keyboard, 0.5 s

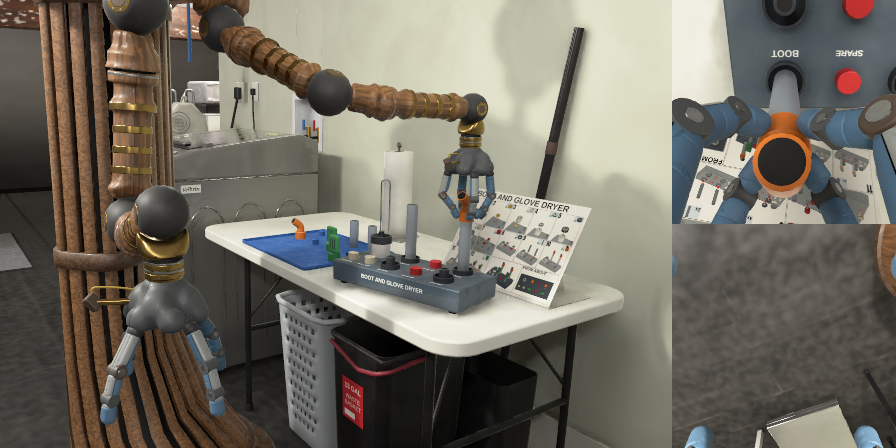R -260 455 901, 0 100 0, 58 0 82, 195, tips 0 -110 179, 109 0 179, 0 109 179, -109 0 179. L 366 303 1644, 1 100 -1, -100 1 -5, 35, tips 0 27 177, 27 0 178, -1 -28 178, -27 0 178. Base. Camera 547, 0 20 98, 100 -2 0

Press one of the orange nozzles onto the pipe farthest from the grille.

L> z16 thumb 0 12 2 index 15 0 3 middle 1 -14 3 ring -15 0 3
